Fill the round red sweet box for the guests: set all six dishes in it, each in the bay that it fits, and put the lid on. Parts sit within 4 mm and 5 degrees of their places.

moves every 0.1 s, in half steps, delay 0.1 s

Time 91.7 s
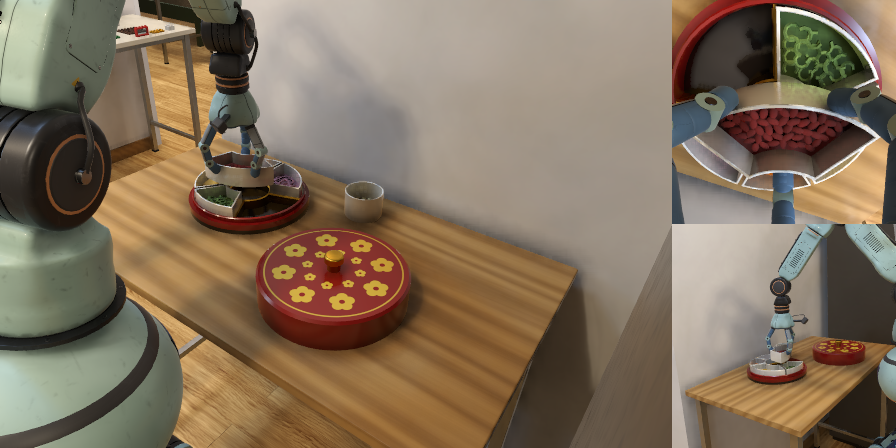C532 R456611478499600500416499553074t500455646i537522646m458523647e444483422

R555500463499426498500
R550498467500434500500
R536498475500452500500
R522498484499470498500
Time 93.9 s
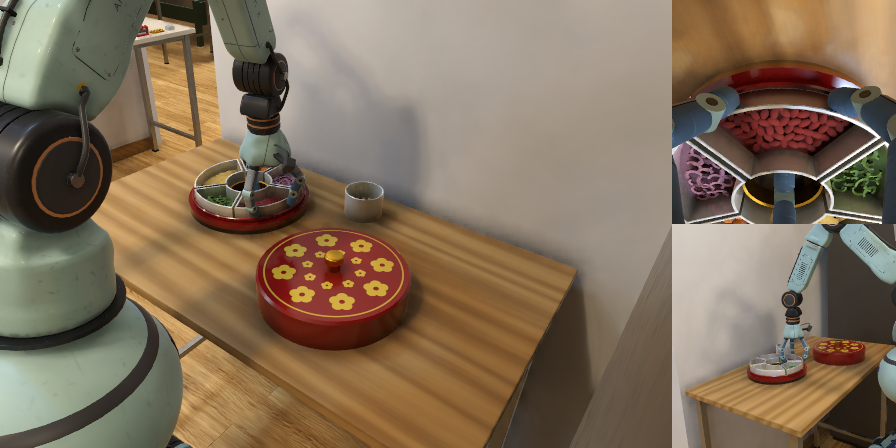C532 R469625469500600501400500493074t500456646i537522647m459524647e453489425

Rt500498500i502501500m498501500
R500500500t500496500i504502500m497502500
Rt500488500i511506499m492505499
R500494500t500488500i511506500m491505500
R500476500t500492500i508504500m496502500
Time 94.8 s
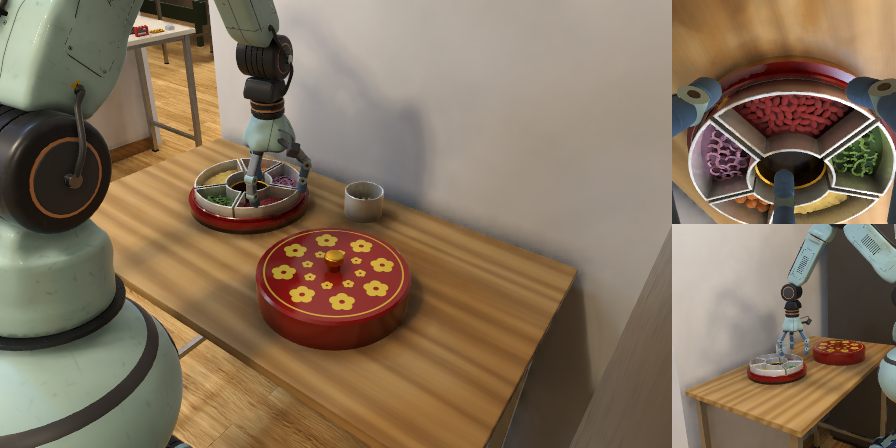C532 R473617470500600501400500494098t500443646i549528647m450529647e452485421

R607494524498512501500
R622500525498514501500
R626500526500514500500
R618500524500512500500
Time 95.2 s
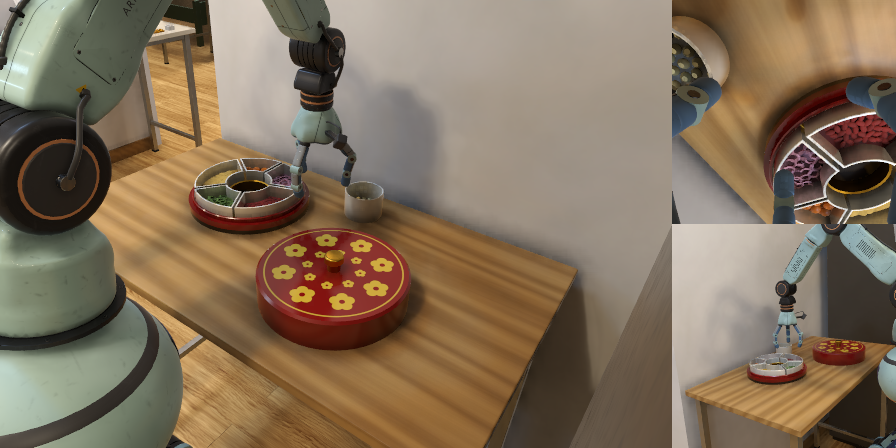C532 R496616475499600500400499503098t500443646i549528647m450529647e461490423

R604500522499510498500
R577500517499508498500
R547500510499506498500
R520500504
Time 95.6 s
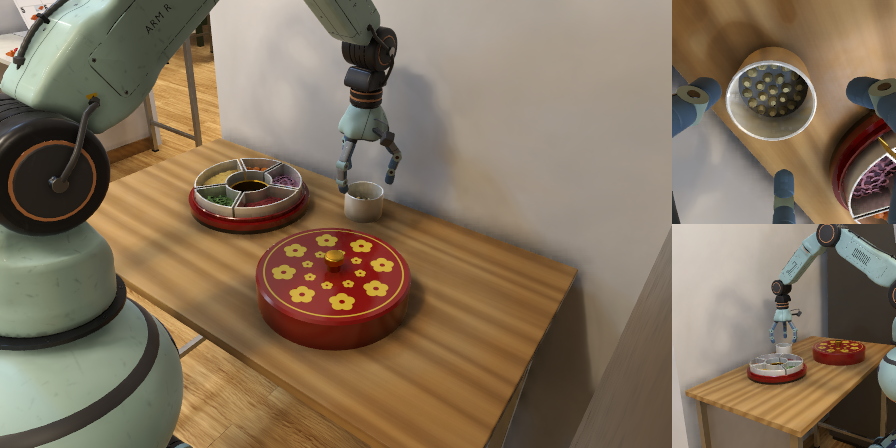C532 R517616480499600499401499511098t500443646i549528647m450529647e473501426

R504500501
hold
R500500500
R500504500t500506500i496498500m504498500
R501520502
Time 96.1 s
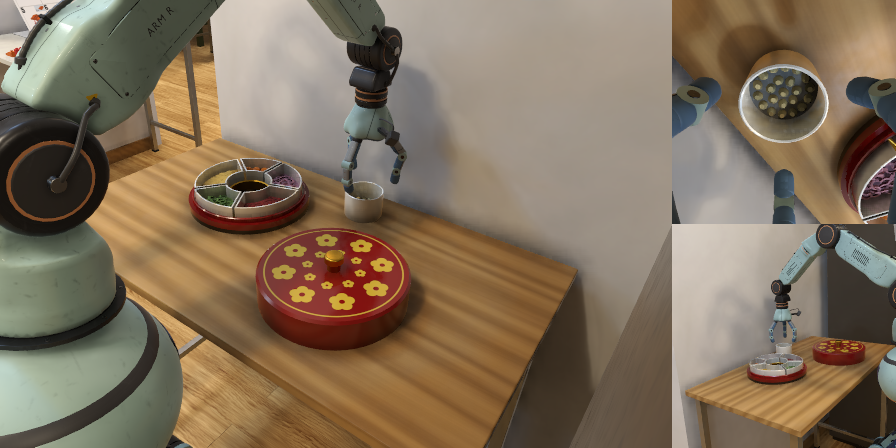C532 R518616480500600499401500511098t500443646i549528647m450529647e473502426

R499536504i496498500m504498500
R499538504t500503500i496498500m504498500
R498532501t500504500i496498500m504498500
R499518498501500502500t500504500i496498500m504497500
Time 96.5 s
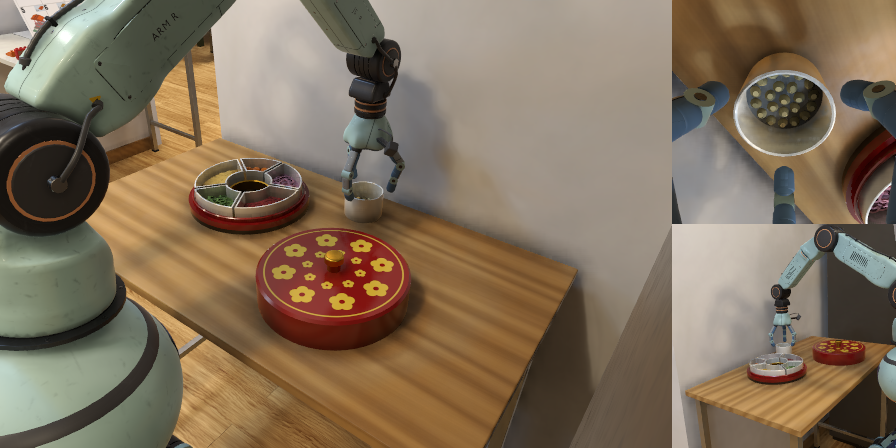C532 R518622480500600499401500511088t500449646i545526647m454527647e474505428

Rt500505500i496497500m504497500
Rt500505500i496497500m504497500
Rt500505500i496497500m504498500
Rt500499500i496498500m504498500
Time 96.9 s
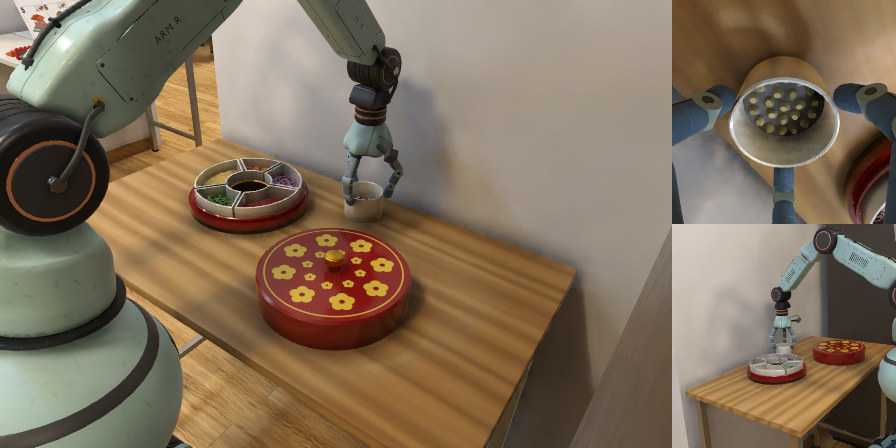C532 R517624480499600499401499511075t500455646i539522646m460523646e475506428

Rt500503499i496498499m504498499
Rt500507499i491495498m509495498
Rt500511498i487493497m513493497
hold
Ri488493498m512493498
R498494501
R484470503t500509499
R464444506
R432422510
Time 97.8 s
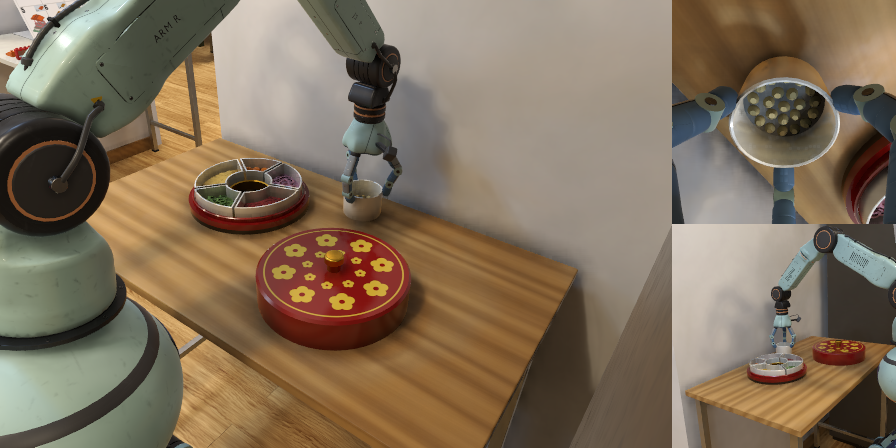C532 R516622480499600499401499511074t500456646i539522646m461523646e474505428

R401420512
R383446516
R375480518498500501500
R371496517
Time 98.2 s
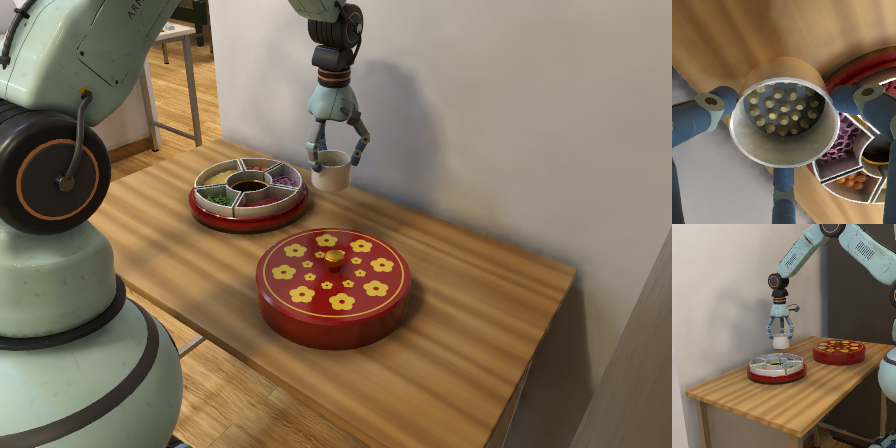C532 R494607483500600500401500511074t500455646i539522646m461523646e458490424

R373498517500500500500
R381500516
R393500514
R420500512
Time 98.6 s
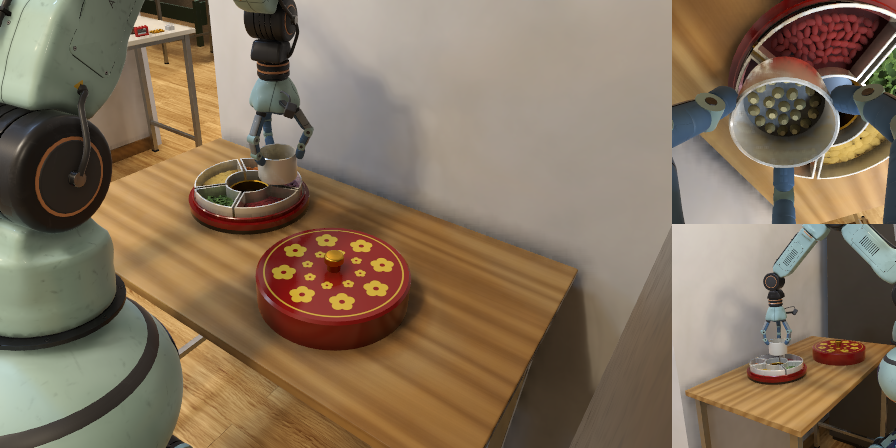C532 R470607486501600499401501511074t500455646i539522646m461523646e449486424

R452500508
R478500503
hold
hold
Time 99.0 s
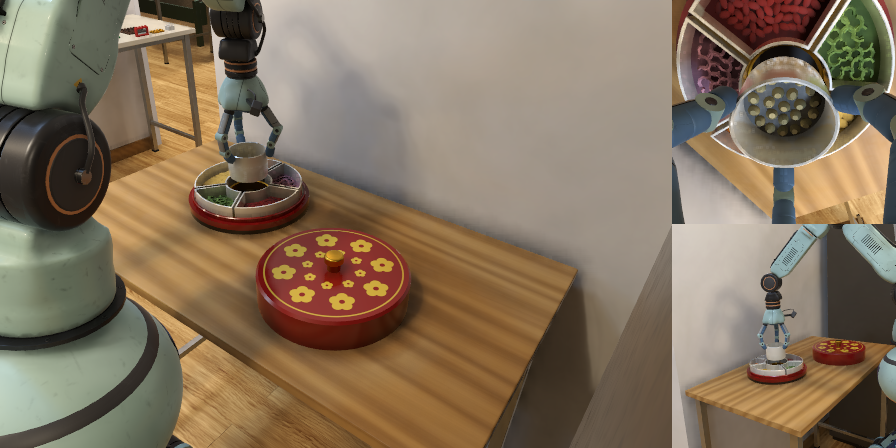C532 R457607488500600499401500511074t500456646i539522646m461523646e444485425

hold
R502512499
R502528499
R502538499
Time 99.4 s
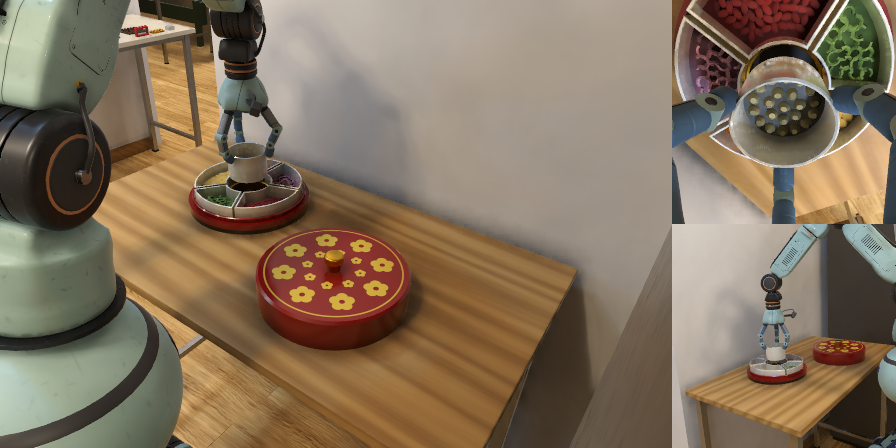C532 R457608488500600499401500511074t500456646i539522646m461523646e444486425

R503540501
R500540500
R500536500
R499526498
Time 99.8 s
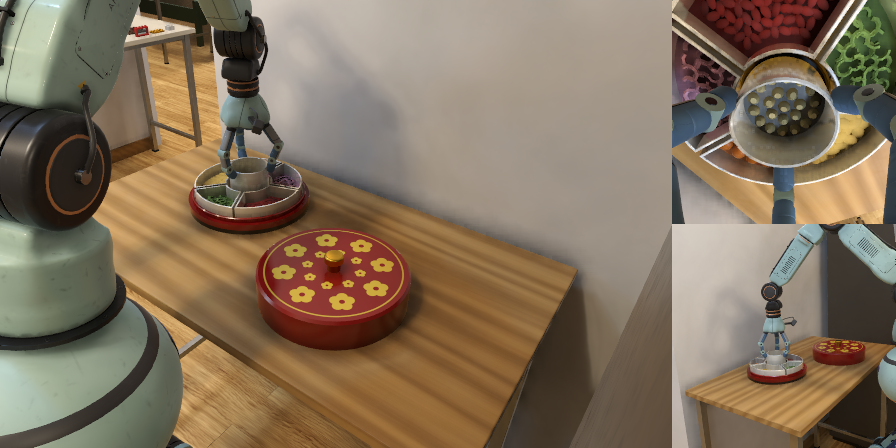C532 R458618488500600499401500511074t500456646i539522646m461523646e446491431

R500518500
hold
R500502500
hold
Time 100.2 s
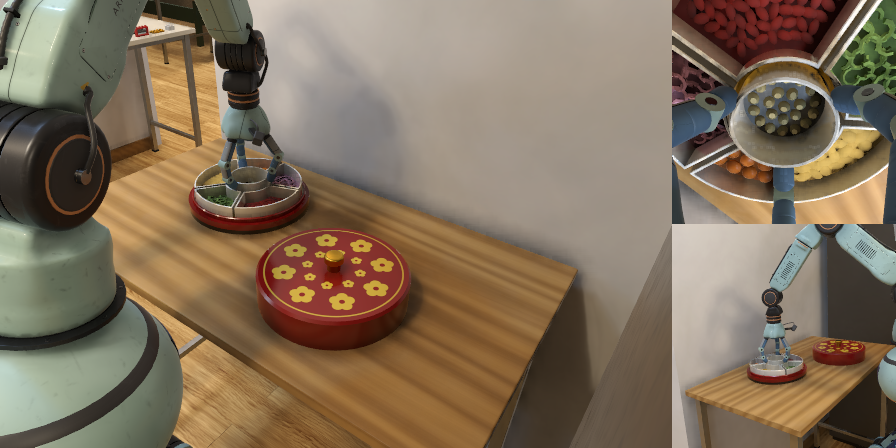C532 R458621488500600499401500511074t500456646i539522646m461523646e446492432

hold
R500500500499500498500t500507499i491495499m509494499
Rt500502500i497498500m503498500
Rt500499500i501501500m499501500
Rt500497500i503502500m497502500
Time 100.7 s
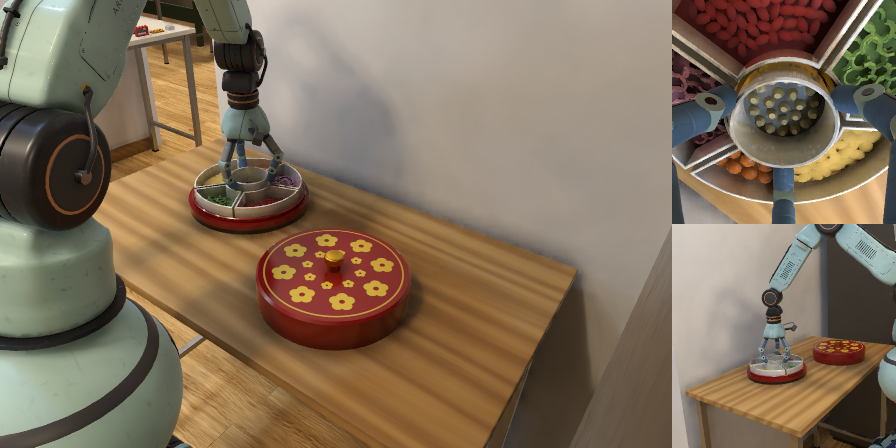C532 R458621488501600499401501511075t500455647i540522646m460522646e446492432

R500498500t500495500i504503500m496503500
R500492500t500489500i509505500m491506500
R500466500t500491500i507504500m493504500
R499442498t500495500m496502500
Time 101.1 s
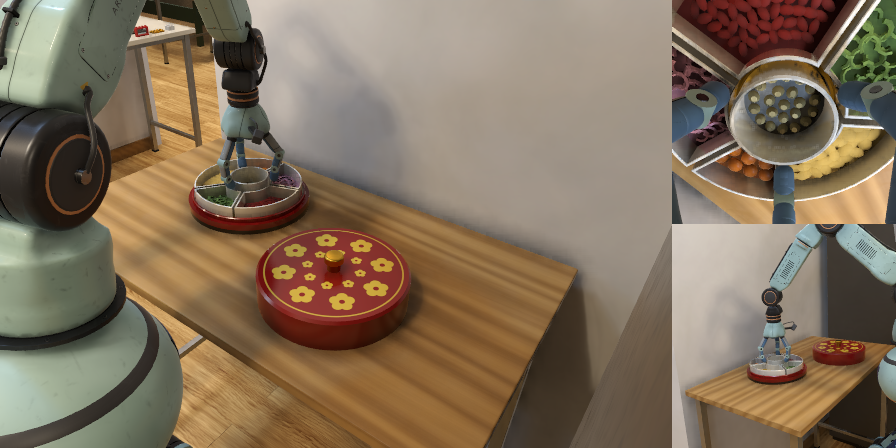C532 R458620488501600499401501511091t500446647i546526647m454527647e446492432

R499456498
hold
R501500502
hold
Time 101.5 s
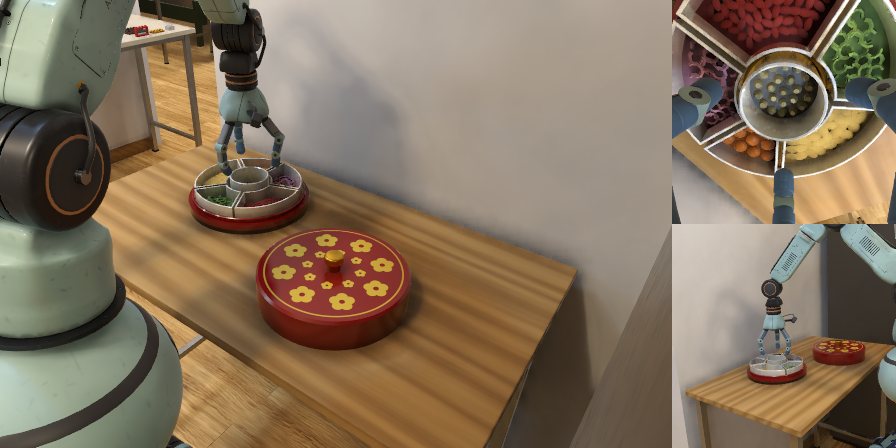C532 R458612488501600499401501511096t500444647i549528647m452528647e445488428

R501498497t500507500i495497500m505497500
R506492487500502500500t500513500i489494500m510494500
R516486472m510494500
R532488445501504502500t500511500i489494500m510494500
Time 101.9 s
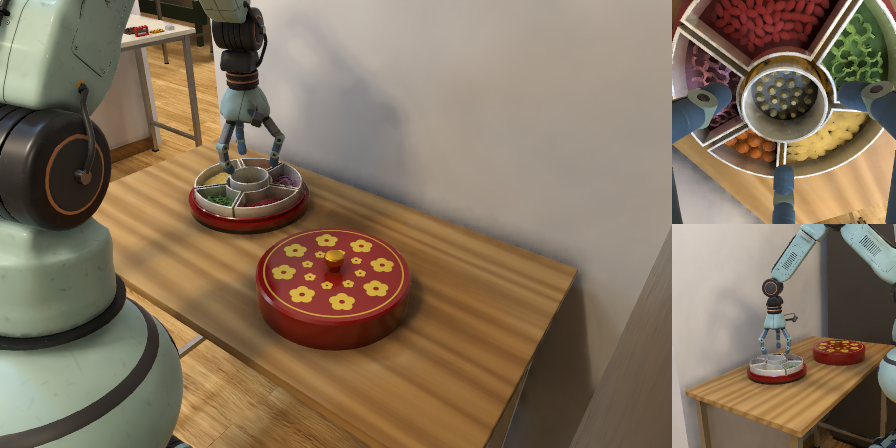C532 R459611486501600499401501512080t500453647i542524647m458524647e445487427

R548494421501506502500t500512500i490494500m511494500
R558500403500506500500t500511500i490494500m510494500
R562500395500506500500t500504499i495497499m505497499
R563500393498508501500t500503500i497498500m504498500
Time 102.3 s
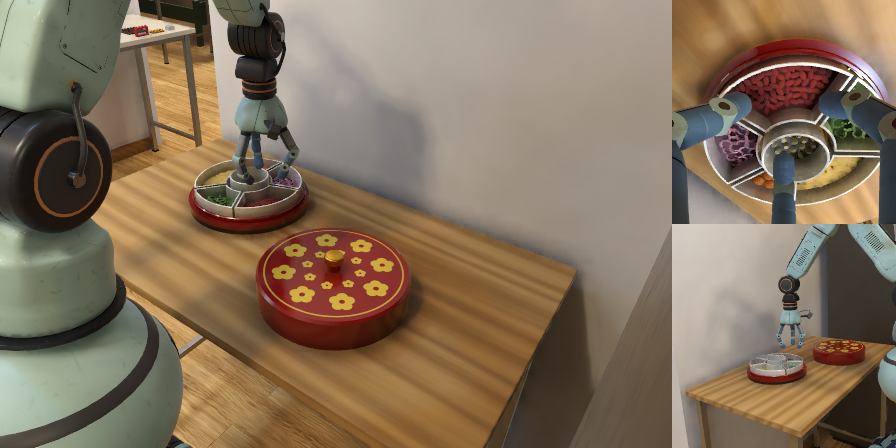C532 R470610468500600500401500516054t500466647i531518647m469517647e448481417

R565500390497508499500t500503499i497498499m504498499
R565500392497506499500t500507498i493496498m508496498
R567500389499508498500t500502500i498499500m502499500
R565500390500508500500t500498501i501501501m498501501
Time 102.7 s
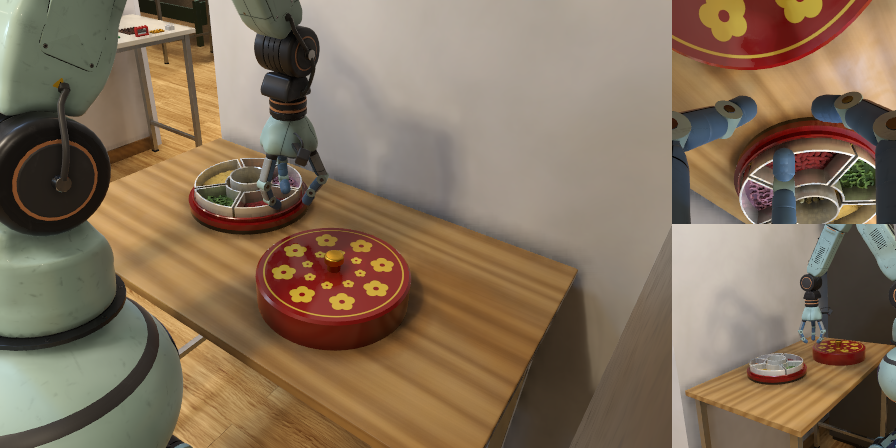C532 R484610444499600500402499521043t500471645i526515645m475515645e453476406

R565500390498508501500
R560500400497506499500
R553500413497506499500
R538500437
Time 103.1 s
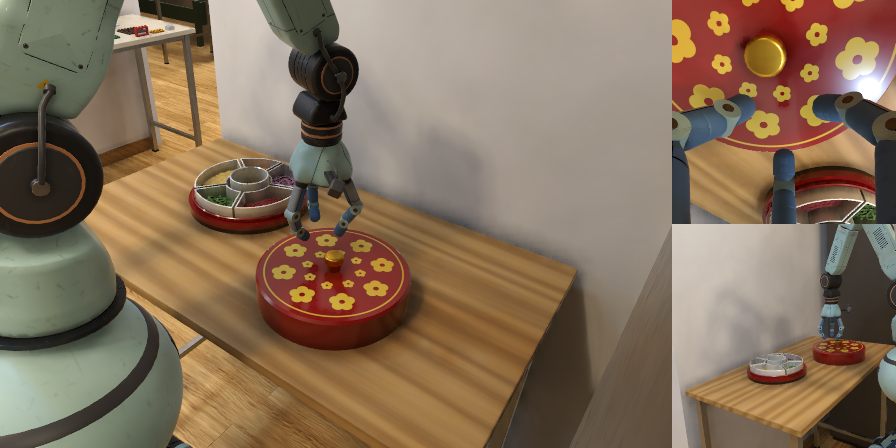C532 R497610422499600500404499527048t500468647i528516646m472516647e457474397

R525500460497502499500
R511500484
hold
hold
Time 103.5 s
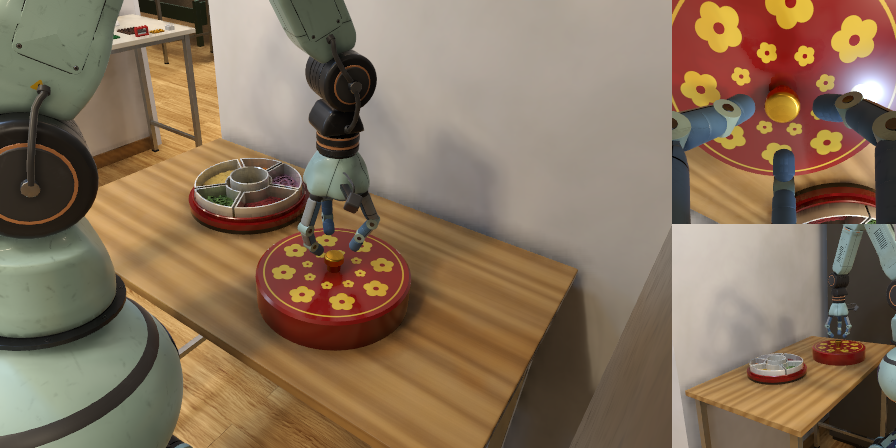C532 R502610415499600499404499528049t500468647i528516647m472516647e460474394

hold
hold
R502520499t500505500i496498500m504498500
R503538501
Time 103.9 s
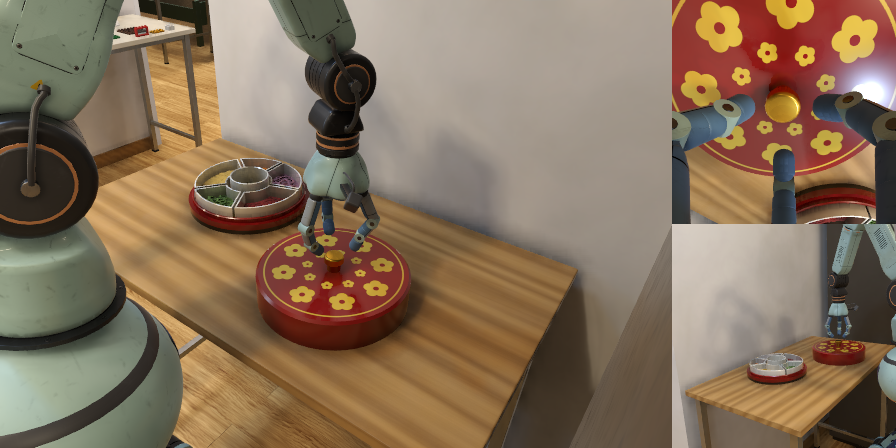C532 R502611415499600499404500528048t500468647i528516647m472516647e460474394

R503538501t500505500i496498500m504497500
R500528500t500505500i496497500m504497500
R499516498t500505500i496497500m504497500
Rt500505500i496497500m505498500
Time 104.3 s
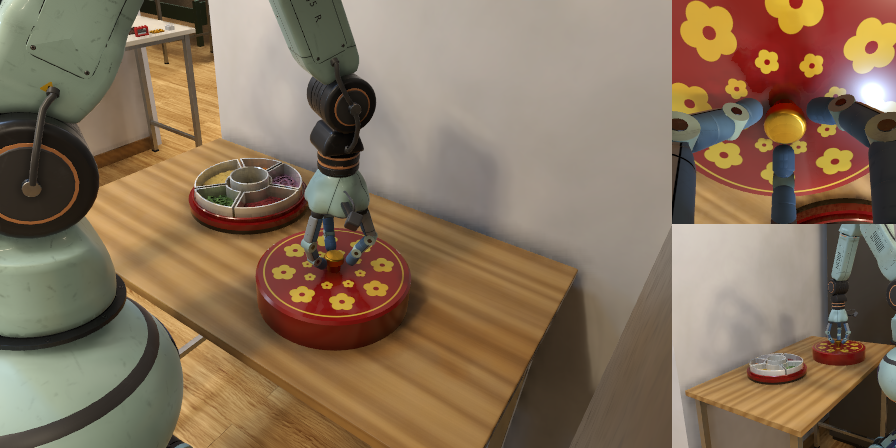C532 R502618415499600499404499528036t500475647i523513647m477513647e465478397

Rt500505500i496498500m505498500
Rt500505500i496498500m505498500
Rt500503500i496498500m501500500
Rt500502499i498499499m502499499
Rt500508496i491495495m510494495
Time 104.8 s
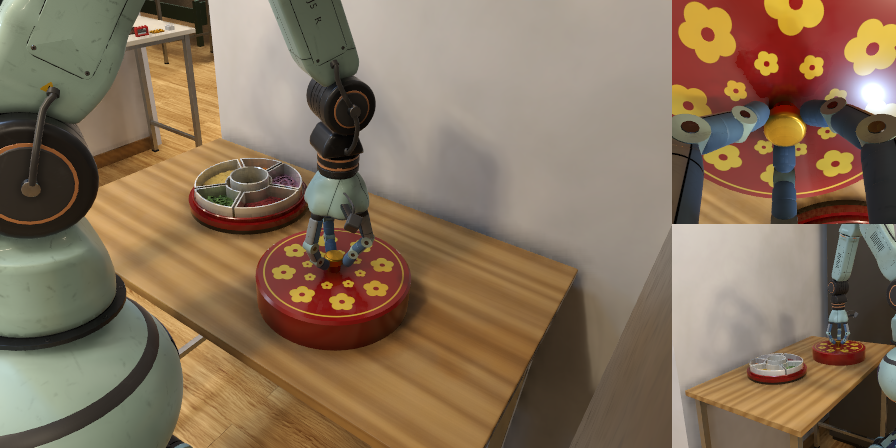C532 R502618415499600499404500528028t500479647i519511647m480512647e466478397

Rt500513494i485491492m517490491
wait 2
R492474513
R481444532
R464414558t500514494i483491492m518489491
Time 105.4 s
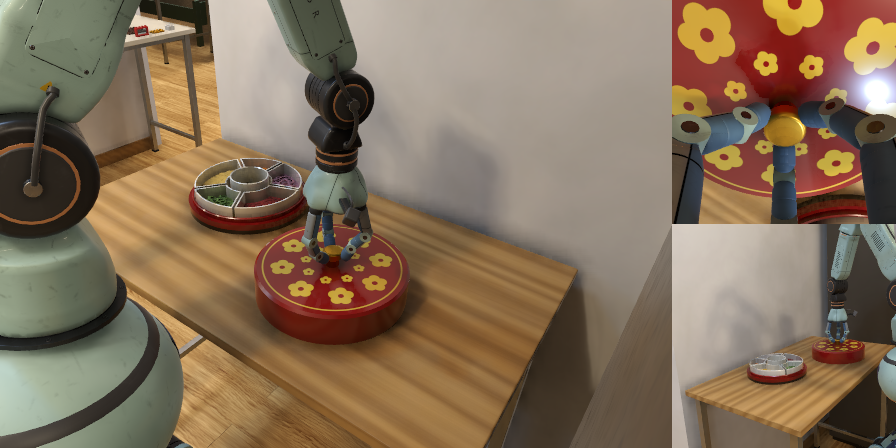C532 R501615417499600499404499528025t500481646i518510646m482511646e464477397

R449400582503500501500t500515493i481490490m519488489
R442426597t500517492i479489488m521487488
R436462606
R435488610
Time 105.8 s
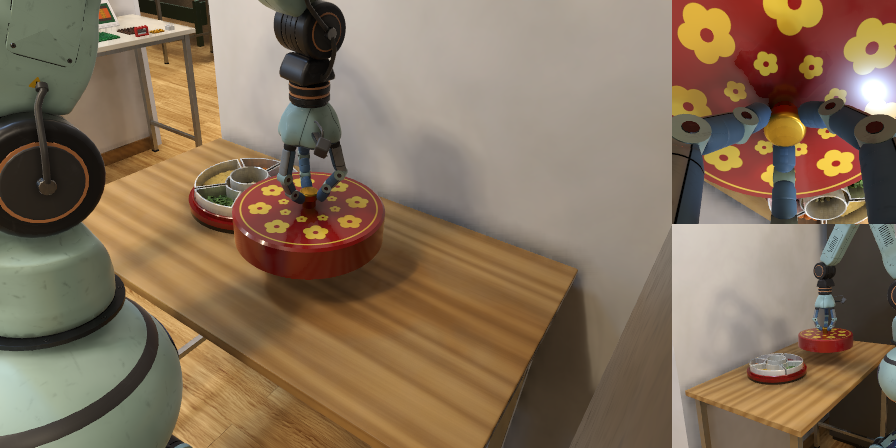C532 R490598434500600500404500528024t500481646i518510646m482511646e449470394

R435496610
R435500610
R433500609
R435500610
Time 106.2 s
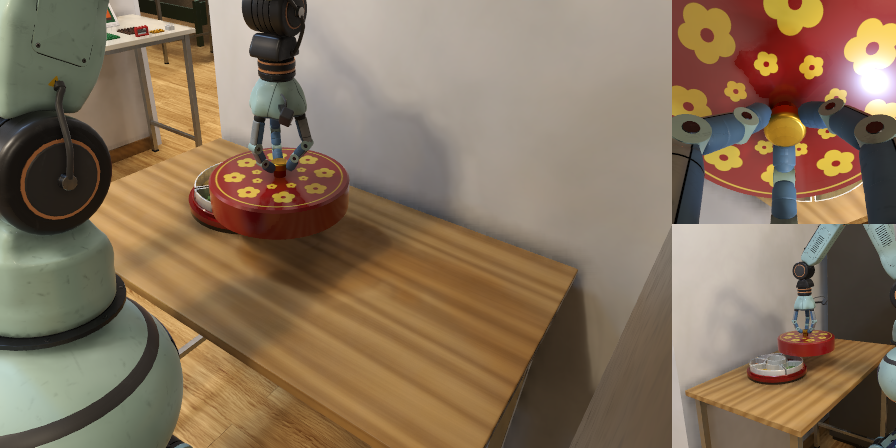C532 R476597458500600499404500528024t500481646i517510646m482511646e447473402

R435498608
R439500602
R446500592
R459500568
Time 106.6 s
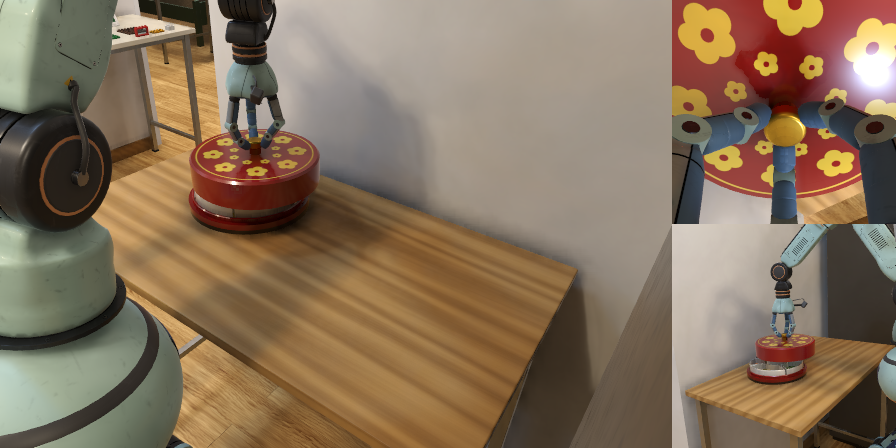C532 R461598482500600499404500528024t500481646i517510646m482511646e444480417

R474498542
R489498518
hold
hold
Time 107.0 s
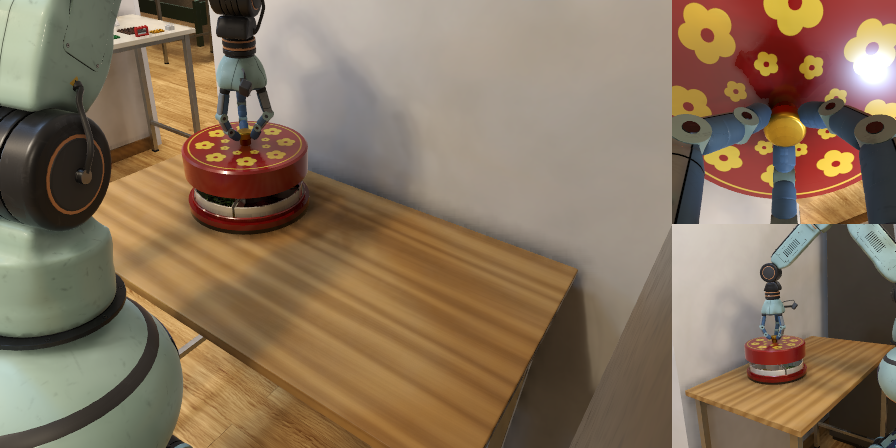C532 R457598488500600500404500528024t500481646i517510646m482511646e443482420

hold
R502512499
R502526499
R501538497
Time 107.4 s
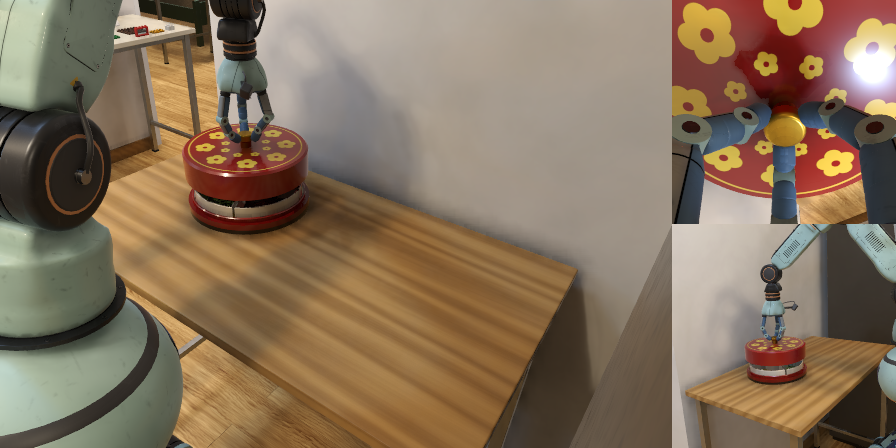C532 R458601488499600500404499528024t500481646i517510646m482511646e443483422

R501542497
R500540500
R500534500
R500526500
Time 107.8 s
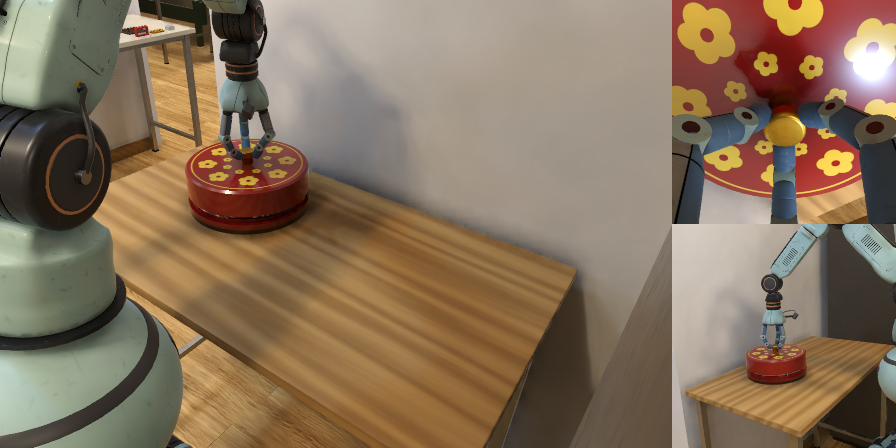C532 R458609488499600500404499528024t500481646i517510646m482511646e445486425

R500518500
hold
hold
hold
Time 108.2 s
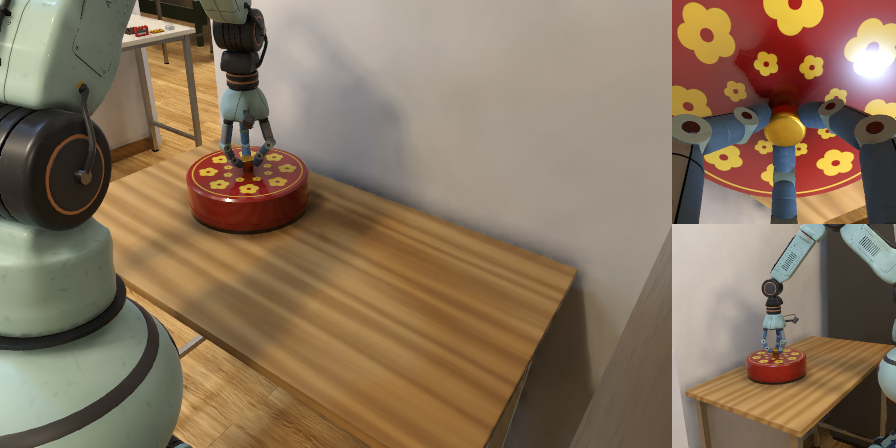C532 R458612488499600500404499528024t500481646i517510646m482511646e445488427

R500500500498498501500t500512494i484491491m516490491
Rt500504499i494497498m506496498
R500500500500500500500t500499500i501500500m499501500
Rt500497500i503502500m497502500
Rt500495500i504502500m496503500
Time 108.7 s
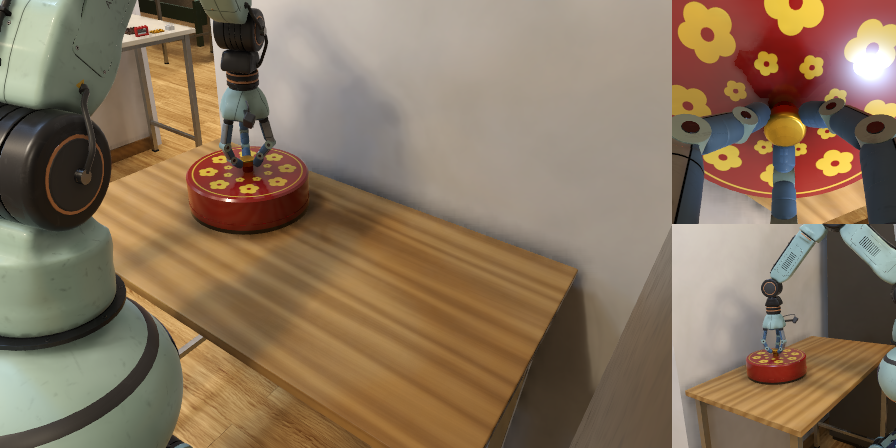C532 R458612488499600499404499528026t500480647i518510647m481511647e445488427

R500498500t500482500i515509500m486508500
R500488500t500477500i519511500m481511500
R499474498m485508500
R498448494
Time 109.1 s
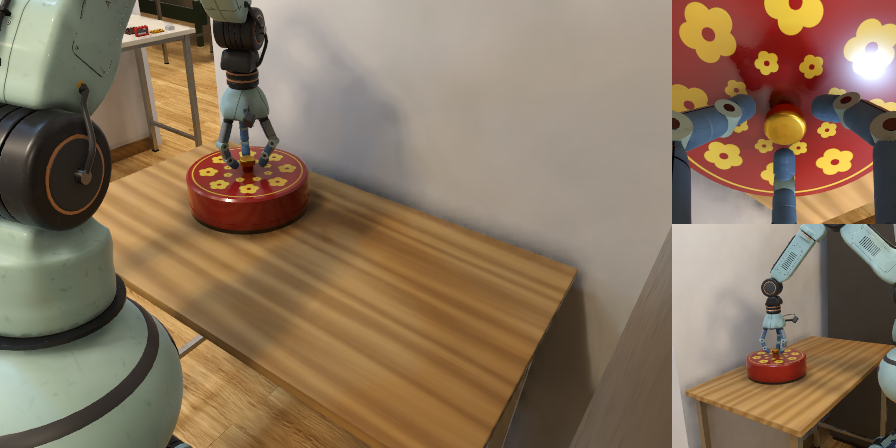C532 R458611488499600499404499528055t500464647i530517647m469518647e445487427

R496424487
R491408465
R487404447
R484416440
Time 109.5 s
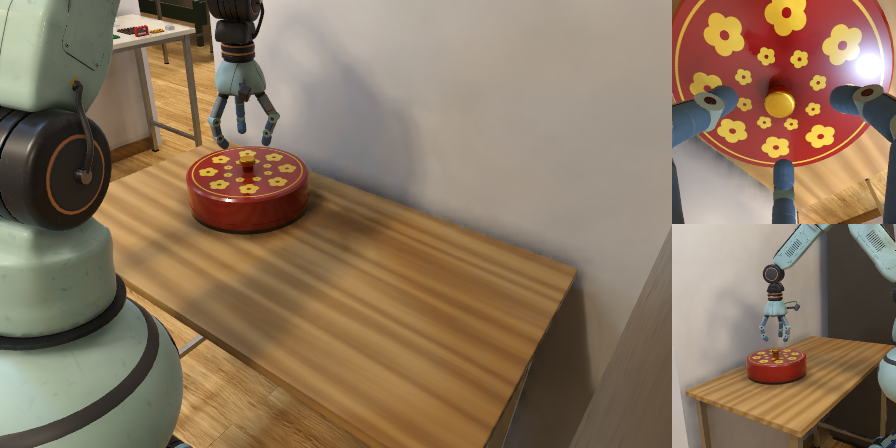C532 R457596484499600500404500528074t500455647i539522646m461522647e442479417

R486438444
R491468465
R496490489
hold
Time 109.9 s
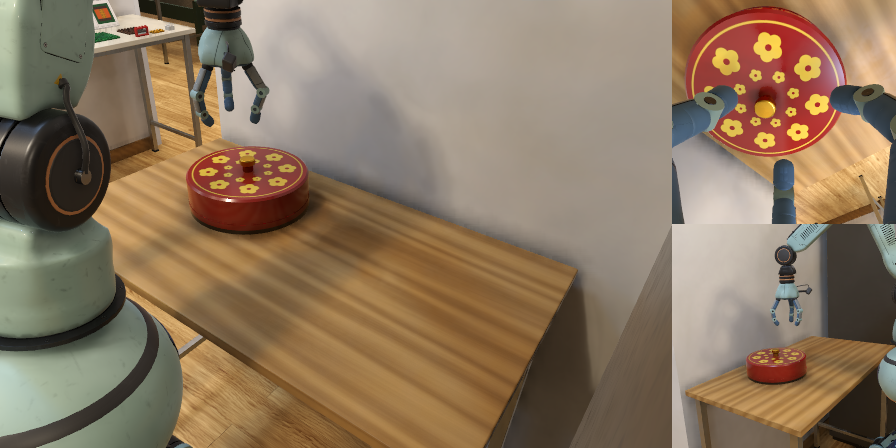C532 R454582473500600500404500528074t500455647i539523646m461522647e438471402

hold
hold
hold
hold
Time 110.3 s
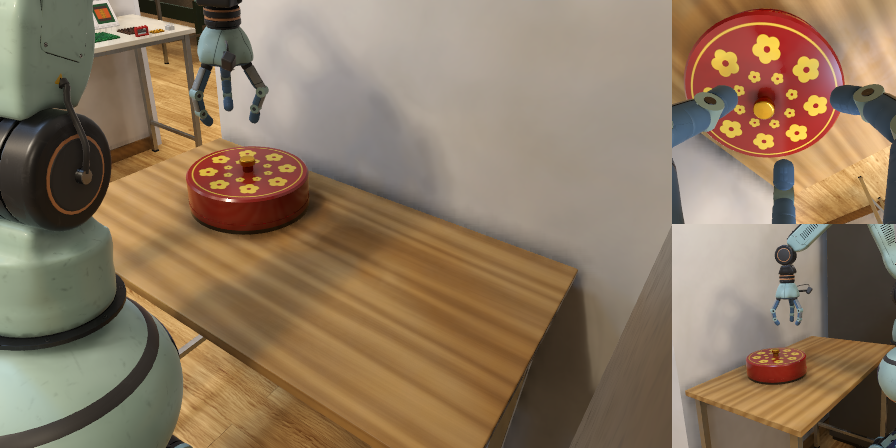C532 R454582473499600500404500528074t500455647i539523646m461522647e438471402

hold
hold
hold
hold
